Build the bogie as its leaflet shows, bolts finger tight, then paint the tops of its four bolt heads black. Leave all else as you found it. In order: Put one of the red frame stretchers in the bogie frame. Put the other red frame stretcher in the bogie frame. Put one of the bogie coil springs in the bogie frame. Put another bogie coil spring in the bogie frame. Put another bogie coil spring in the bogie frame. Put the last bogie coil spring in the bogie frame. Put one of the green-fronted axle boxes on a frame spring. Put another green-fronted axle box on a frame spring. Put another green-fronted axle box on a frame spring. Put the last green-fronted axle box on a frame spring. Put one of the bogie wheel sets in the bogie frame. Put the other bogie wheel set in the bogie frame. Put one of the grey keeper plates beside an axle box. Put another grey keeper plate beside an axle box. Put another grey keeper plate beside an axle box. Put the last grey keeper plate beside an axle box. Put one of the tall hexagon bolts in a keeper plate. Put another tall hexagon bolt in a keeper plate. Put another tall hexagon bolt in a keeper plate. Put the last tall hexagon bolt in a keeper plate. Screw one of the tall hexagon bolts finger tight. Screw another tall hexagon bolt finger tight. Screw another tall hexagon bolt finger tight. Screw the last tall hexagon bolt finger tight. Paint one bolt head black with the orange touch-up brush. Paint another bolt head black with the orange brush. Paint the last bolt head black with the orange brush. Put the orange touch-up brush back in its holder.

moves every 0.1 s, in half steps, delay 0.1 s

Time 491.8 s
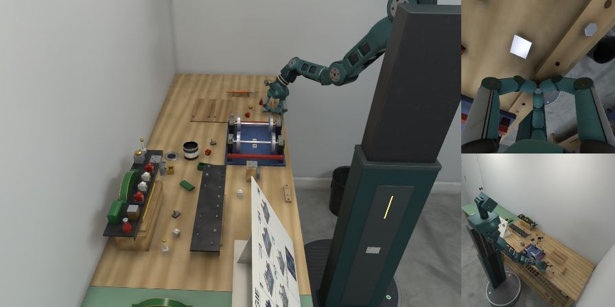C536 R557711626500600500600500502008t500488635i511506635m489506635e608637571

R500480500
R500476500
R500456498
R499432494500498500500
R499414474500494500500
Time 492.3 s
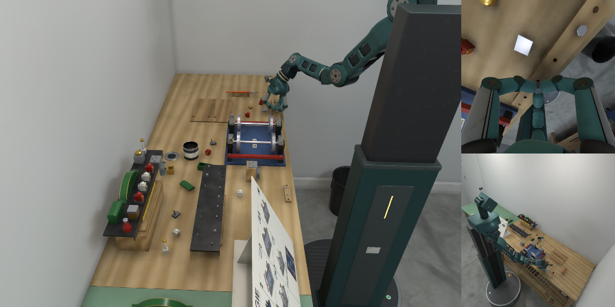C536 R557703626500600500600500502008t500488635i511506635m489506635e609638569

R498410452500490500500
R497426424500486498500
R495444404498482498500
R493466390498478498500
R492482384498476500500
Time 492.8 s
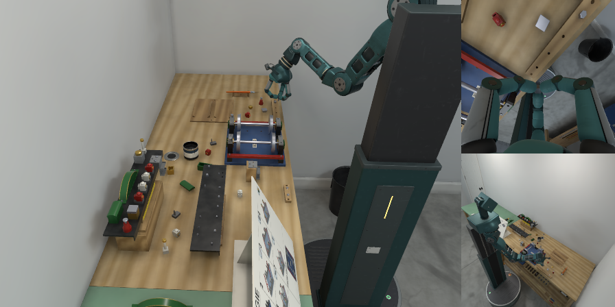C536 R556685612500600501599500511008t500488635i511506635m489506635e611643561

R492494382498474500500
R492498384498472500500
R493500386498470498500
R492500384500468498500
R492500384500466500500
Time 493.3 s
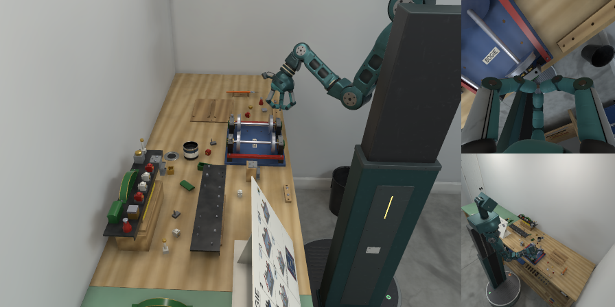C536 R554683579500600500593500537008t500488635i511506635m489506635e617649543

R493500386498466500500
R493500386498464500500
R493502386498462500500
R493506390498462500500
R495514404498466500500
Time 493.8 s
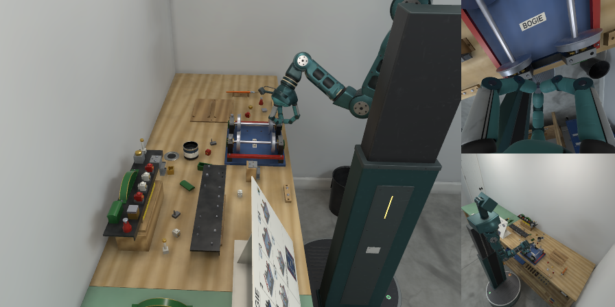C536 R552683553500600501579499562008t500488635i511506635m489506635e620651536

R497530440498478500500
R499542476
R500532498
hold
hold
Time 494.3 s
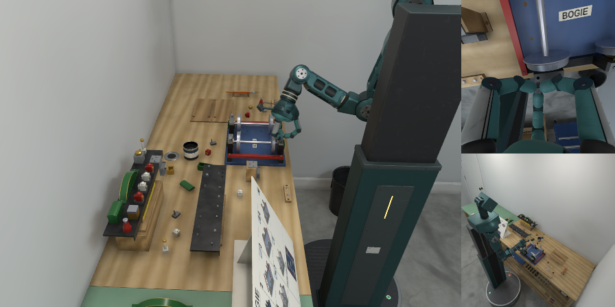C536 R551690539500600500568500574008t500488635i511506635m489506635e623652533

hold
R498504500
R496508500500500498500
R496508502
hold
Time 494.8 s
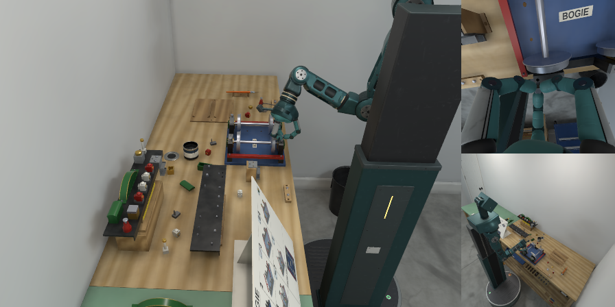C536 R551691539501600500568499574008t500488635i511506635m489506635e622652533

hold
hold
R500500498i495496497m505496497
hold
R500504498
R500506500
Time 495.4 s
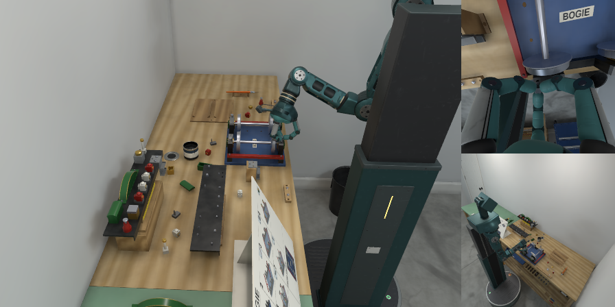C536 R551691539501600500568499574008t500488635i510506636m489506635e622652533

R500508500i495496496m505496496
R500508500i495496496m505496497
R502506500i495496496m505496497
Ri495496496m504496496
R502504500i495496496m504496496
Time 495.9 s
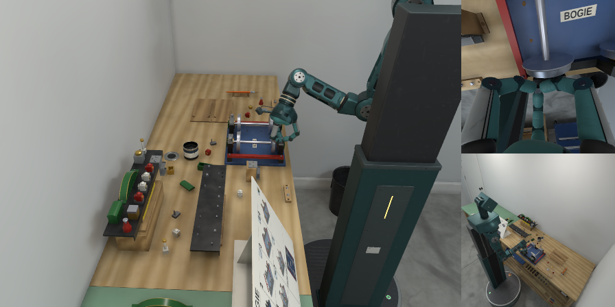C536 R551693539501600500568499574008t500488635i510506636m489506636e623652533

R500506500i495496496m504496496
R500508500i495496496m504496496
R500506500t500503499i495496496m504496497
R500504500i495496496m504496497
R500502500i496496496m505496496
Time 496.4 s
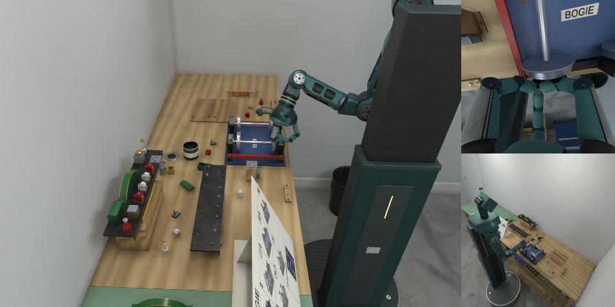C536 R551694539501600500568499574008t500488635i510506635m489506635e623652532

Rt500503498i495496496m505496496
Ri495496496m505496496
Rt500502498i497497497m503497497
Rt500501500i499499499m501499499
Rt500499500i501500500m499500500
Rt500498500
Rt500498500i502501500m498501500
Rt500497500i502501500m498501500
Rt500497500i503502500m497502500
Rt500497500
hold
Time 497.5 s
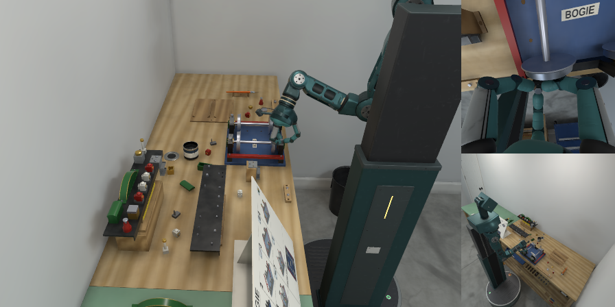C536 R551695539501600500568499574016t500484636i514508636m486508636e623652532

Rt500499501
hold
R500490500
R500478500
R500456500i501500501
R500442500m499500501
R500456502
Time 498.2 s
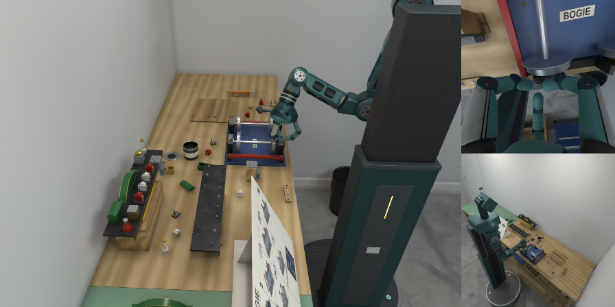C536 R551690539501600500568499574018t500482636i515509636m485509636e622652533

hold
hold
hold
R500470500
R500446500
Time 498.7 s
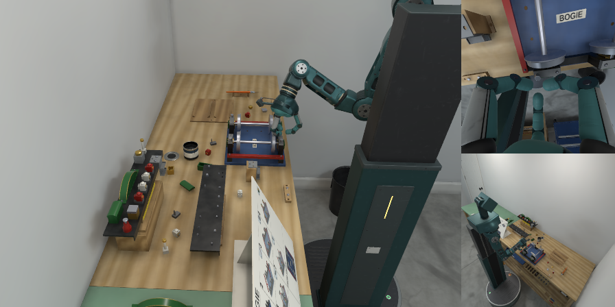C536 R551685540501600500568499574019t500482637i515509636m484509637e620651534

R500454500
hold
hold
hold
B504500500
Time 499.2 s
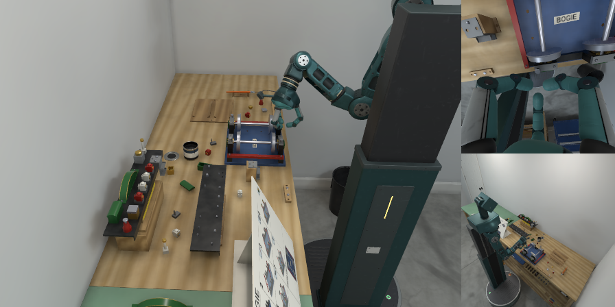C536 R551677540501600500568499574019t500482637i515509636m484509637e617651534

B514500500
B528500499
B543500499
B554500499
B561500499
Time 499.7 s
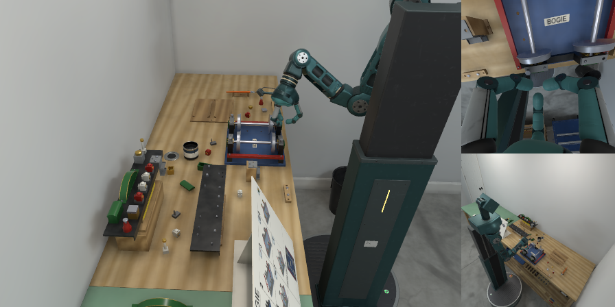C536 R551677551501600501568499574019t500482637i515509636m484509637e618651550

B563500499
B563500499
B557500499
B547500499
B534500499
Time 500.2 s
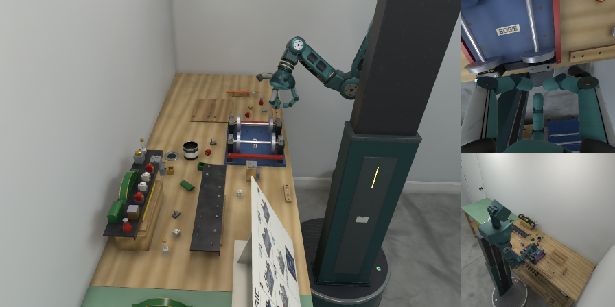C536 R553677584501600500568500573019t500482637i515509636m484509637e620651580

B519500499
hold
R499498490
hold
hold
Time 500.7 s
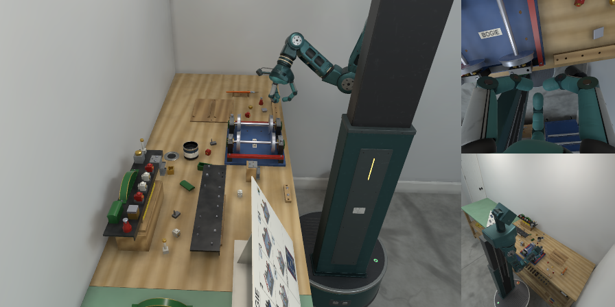C536 R554677590501600500568499573019t500482637i515509636m484509637e620651585

hold
hold
hold
hold
hold
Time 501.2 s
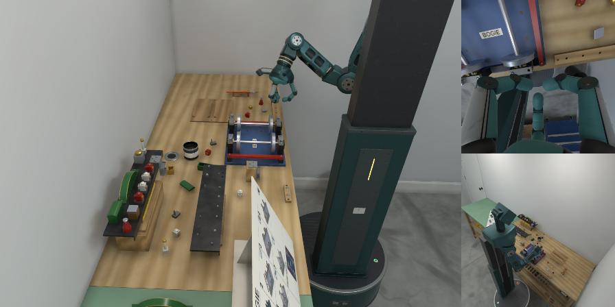C536 R554677591501600500568499573019t500482637i515509636m484509637e620651585

R502506516
R503514542500498500500
R505522572
R507528592500496500500
R509532602500496500500
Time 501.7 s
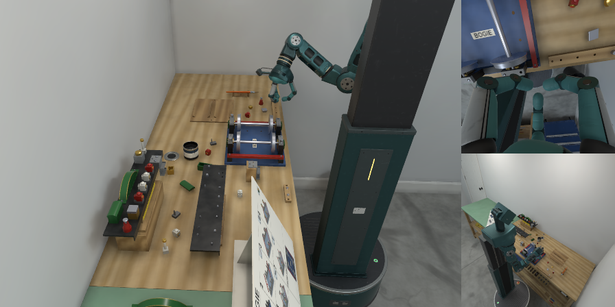C536 R554680598501600500567499574019t500482637i515509636m484509637e620650587

R509532602500494502500
R507532602502494502500
R509534602502492500500
R509534604502490500500
R507532604500490500500
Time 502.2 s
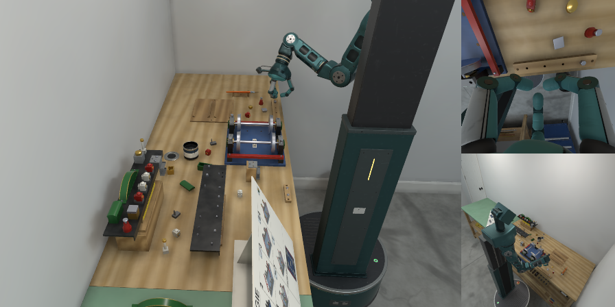C536 R557689626501600500563500578019t500482637i515509636m484509637e615647599

R507532602500488500500
R508532596502488500500
R507534572502490502500
R503534542502494502500
R502522516502496500500
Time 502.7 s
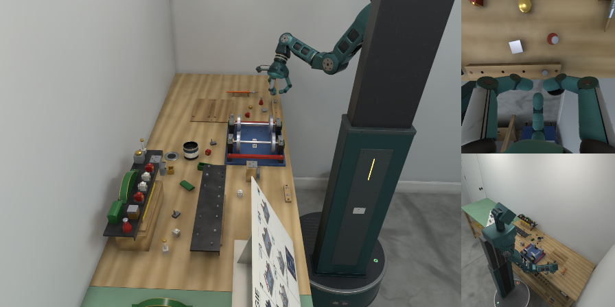C536 R559698649500600499555501583019t500482637i515509636m484509637e610641613

R500508504
hold
hold
hold
hold
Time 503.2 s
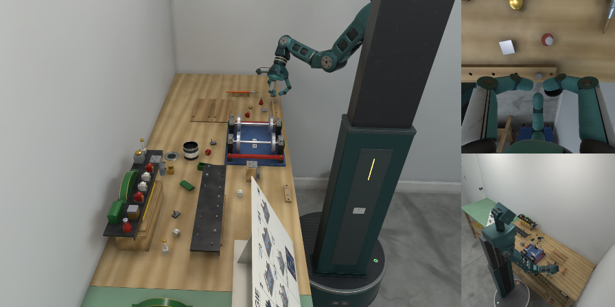C536 R559700650500600500554500584019t500482637i515509636m484509637e609641613

R500512502500492500500
R498524502500482500500
R498532502498478500500
R498532502498480500500
R498532502500486500500
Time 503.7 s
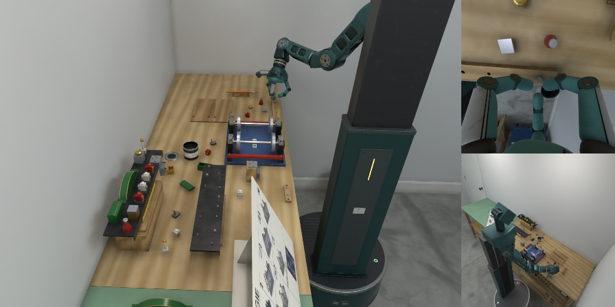C536 R559704650500600500546500589019t500482637i515509636m484509637e608639615

R500532502
R500524500
R500516500
R500508500
hold
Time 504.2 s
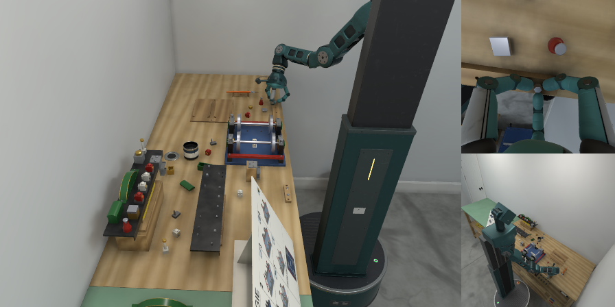C536 R558711651500600500540500592019t500482637i515509636m484509637e606637617

Rt500499500
Rt500505500i496498500m504497500
hold
Ri496498500m504497500
Rt500504500i496498500m504498500
Rt500499500i496498500m501500500
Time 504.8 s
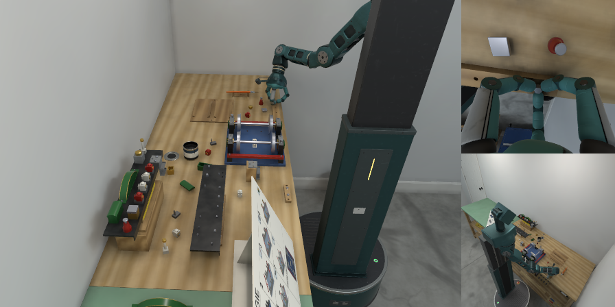C536 R558711651500600500540500592011t500487636i512507636m488507636e606637617

Rt500500499i499499499m502499499
Rt500502498i497498497m504498497
Rt500505496i495497495m507496495
Rt500505497
hold
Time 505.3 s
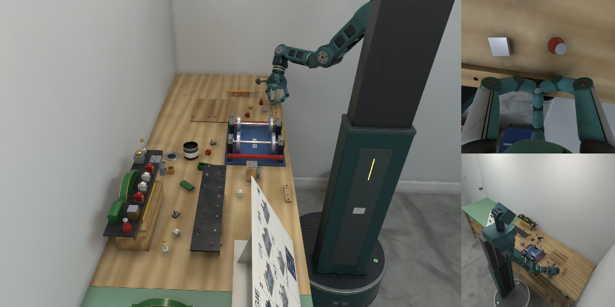C536 R558711651500600500540500592008t500487635i510506635m489506636e606637617

hold
hold
R500492500
R500484500
R500480500
R500476500502500502500
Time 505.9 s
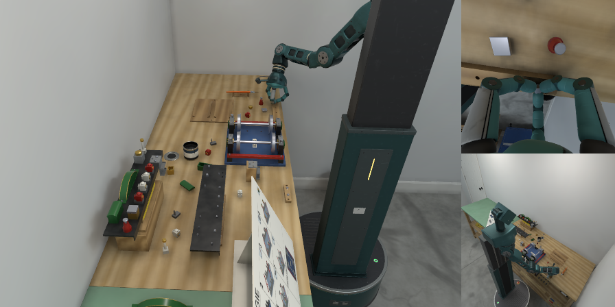C536 R558709651500600500540500592008t500488635i510506635m489506636e606637617

R500460502509494511500
R503444506521486522500
R507450511534466528500
R508464519544450527500
R507476523551440522500
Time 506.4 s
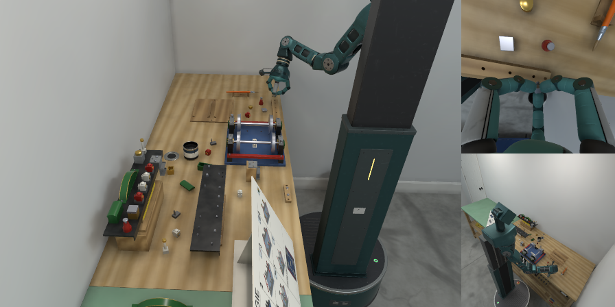C536 R558699652487598513530492595008t500488635i510506635m489506636e612643610

R505478526556440515500
R505478528555438505500
R504476530554438495500
R504474532553438485500
R504474534552438477500
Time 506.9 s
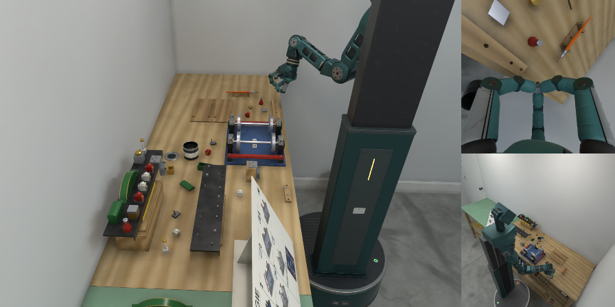C536 R559693660462583541482450585008t500488635i510506635m489506636e619648601

R504472534546438468500
R502472536541440461500
R501470536535440455500
R502470536530438452500
R502470536520438449500
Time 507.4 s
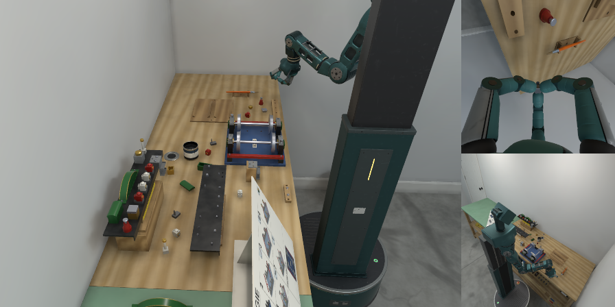C536 R560684670459577549426441531008t500488635i510506635m489506636e614646602

R502472536509440446500
R500472534497440446500
R500476530487442447500
R501480524483454458500
R500486516484470470500
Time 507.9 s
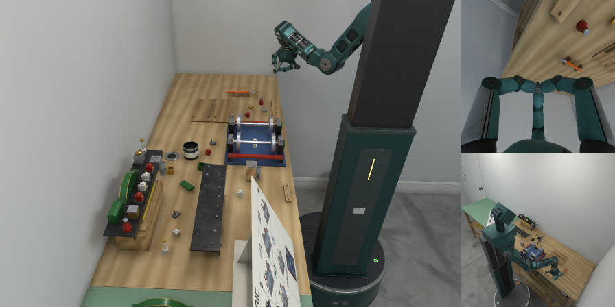C536 R561678678475592531403480483008t500488635i510506635m489506636e603638613

R501494508490486483500
hold
R502500498
hold
hold
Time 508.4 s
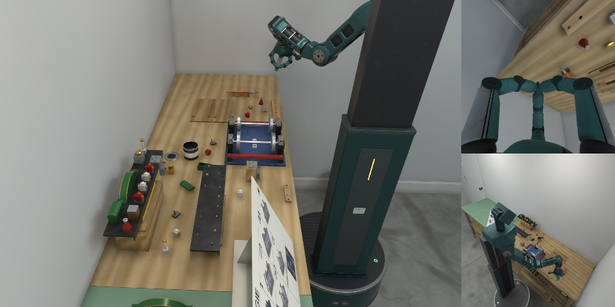C536 R562677679483596523404489475008t500488635i510506635m489506636e600635616

hold
hold
R498502498
Ri495496497m505495496
hold
Ri495496497m505495496
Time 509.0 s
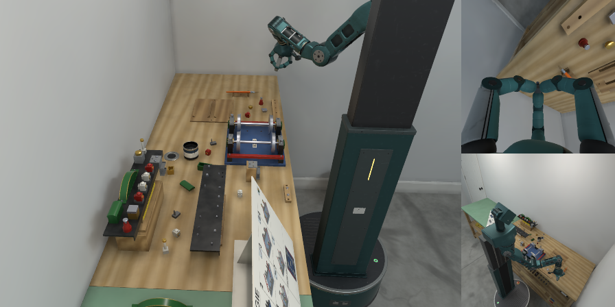C536 R561677679482596524404488475008t500488635i510506636m489506636e600635616

Rt500503498i495496496m505495495
Ri495496496m505495495 B498500500
Ri495496496m505495495 B490500500
Ri495496497m505495496 B479500500
Ri495496496m505495496 B467500500
Ri495496496m505495496 B457500501
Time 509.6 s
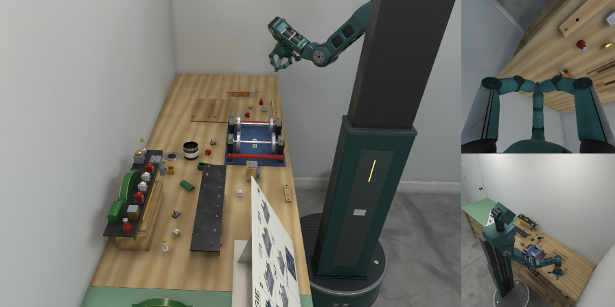C536 R561678677482596523404488475008t500488635i510506636m489506635e600635612

Ri495496496m505495496 B447500501
Ri495496496m505495496 B440500501
Ri495496496m505495496 B434500501
Ri495496496m505495496 B431500501
Ri495496496m505495496 B429500501
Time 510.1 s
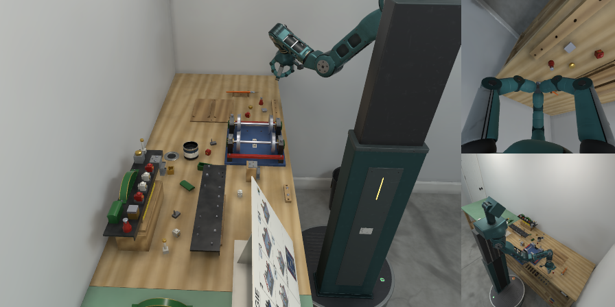C536 R559677648482596523404488475008t500488635i510506636m489506635e598635585

Ri495496496m505495496 B429500501
Ri495496496m505495496 B431500501
Ri496496496m505495496 B435500500
Ri496496496m505495496 B441500500
Ri496496496m505495496 B448500500
